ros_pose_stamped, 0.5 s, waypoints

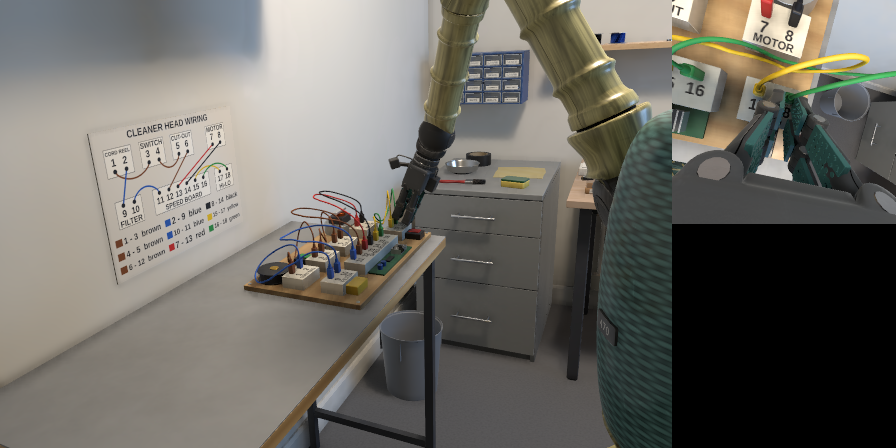R 449 -681 67, 35 -17 -92, -40 -92 2, 11. Camera 500 701 499, 9 -95 -31, -100 -7 -6
pose: {position: {x: 0.4488, y: -0.6809, z: 0.0666}, orientation: {x: 0.959, y: -0.198, z: 0.195, w: 0.050}}
gripper: {position: 0.0108}

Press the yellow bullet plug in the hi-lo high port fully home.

pose: {position: {x: 0.4490, y: -0.6804, z: 0.0677}, orientation: {x: 0.959, y: -0.197, z: 0.199, w: 0.050}}
gripper: {position: 0.0210}
